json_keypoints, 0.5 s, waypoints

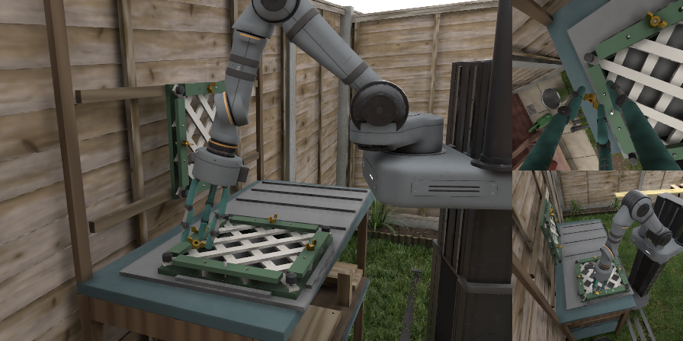R 533 104 114, 27 5 -96, 3 -100 -4, 49. Base. Camera 298 1010 476, 11 -97 -22, -99 -11 -1
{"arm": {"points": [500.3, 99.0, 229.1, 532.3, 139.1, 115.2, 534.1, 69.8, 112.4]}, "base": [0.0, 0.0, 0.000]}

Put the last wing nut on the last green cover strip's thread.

{"arm": {"points": [482.7, 70.4, 228.5, 497.1, 134.2, 122.8, 491.8, 72.7, 104.6]}, "base": [0.0, 0.2, 0.000]}
